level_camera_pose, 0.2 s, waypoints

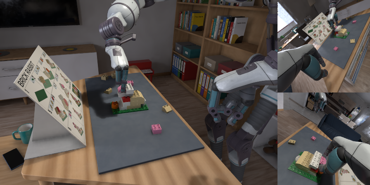R -70 351 724, 1 100 -4, 20 -4 -98, 14, tips 21 33 153, 23 78 155, 9 55 79. L 233 292 412, 0 100 0, 97 0 -23, 4, tips 22 -40 153, 24 -75 155, 9 -54 93. Camera 471, 0 47 88, 100 -1 0
R482588431501600496520496402014t500500500i500500500m500500500 L558573353500600500597500477004t500500500i500500500m500500500

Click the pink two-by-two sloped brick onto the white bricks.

R482588432501600496520496402000t504523494i503479493 L558573353500600500597500477003
